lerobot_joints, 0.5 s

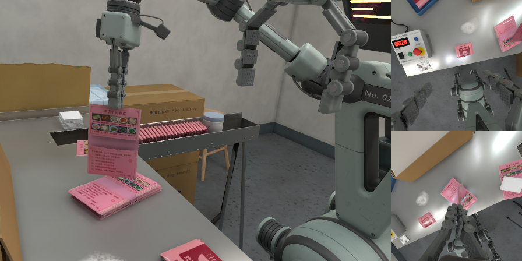R joints -49 143 50 67 129 -82 64, 665 -281 951, 14 14 -98, -69 -69 -20, 2. L joints 135 12 -121 62 -43 97 -140, 593 67 1040, 0 0 -100, 0 -100 0, 116. Torso joints 229. Camera 891 308 1121, -56 -76 -34, -82 56 9
{"right_j1.pos": -48.9, "right_j2.pos": 143.4, "right_j3.pos": 49.7, "right_j4.pos": 66.9, "right_j5.pos": 129.1, "right_j6.pos": -81.8, "right_j7.pos": 63.9, "right_grip.pos": 1, "left_j1.pos": 135.5, "left_j2.pos": 12.3, "left_j3.pos": -120.8, "left_j4.pos": 61.7, "left_j5.pos": -43.3, "left_j6.pos": 97.4, "left_j7.pos": -139.9, "left_grip.pos": 100, "t1.pos": 229.4}

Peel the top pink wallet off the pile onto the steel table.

{"right_j1.pos": -53.0, "right_j2.pos": 145.6, "right_j3.pos": 52.0, "right_j4.pos": 57.7, "right_j5.pos": 128.0, "right_j6.pos": -90.1, "right_j7.pos": 38.4, "right_grip.pos": 0, "left_j1.pos": 135.5, "left_j2.pos": 12.3, "left_j3.pos": -120.8, "left_j4.pos": 61.7, "left_j5.pos": -43.3, "left_j6.pos": 97.4, "left_j7.pos": -140.0, "left_grip.pos": 100, "t1.pos": 229.4}
